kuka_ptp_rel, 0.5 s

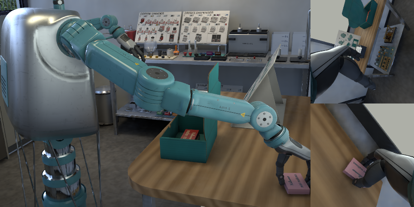R joints 41 66 -37 46 70 -38 9, 483 -701 21, 0 0 -100, 84 -55 0, 51, tips 15 13 124, 21 79 125, 4 79 125. L joints 60 73 -49 121 89 -59 -39, 461 264 203, 33 9 -94, -26 97 0, 92, tips 15 7 125, 21 -100 126, 4 -100 126. Torso joints 300. Base. Camera -240 -1293 539, 44 84 -31, 88 -47 -5

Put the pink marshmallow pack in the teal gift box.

R: PTP_REL {A1 3.66, A2 8.79, A3 -1.69, A4 10.85, A5 0.69, A6 -7.84, A7 5.92}
R: GRIP(35.9)
L: PTP_REL {A1 0.08, A2 -0.03, A3 0.03, A4 0.01, A5 0.02, A6 -0.09, A7 0.05}
L: GRIP(91.7)
